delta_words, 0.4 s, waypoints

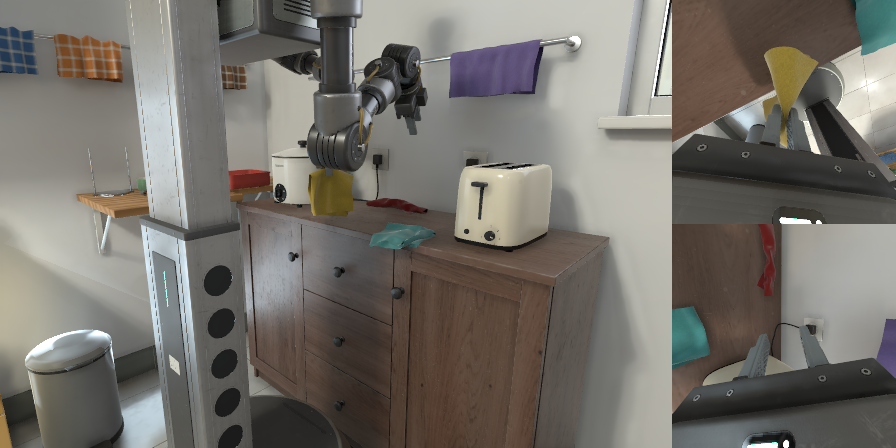R 221 -19 1150, 32 69 65, 31 -72 62, 42. L -23 120 1213, -2 100 -3, 6 -2 -100, 10. Base. Camera 1080, 0 23 97, 100 1 0

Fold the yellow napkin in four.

R right 0 tipaway 0 L left 36 down 3 near 23 tipnear 1 cw 12 close 5 B500500500
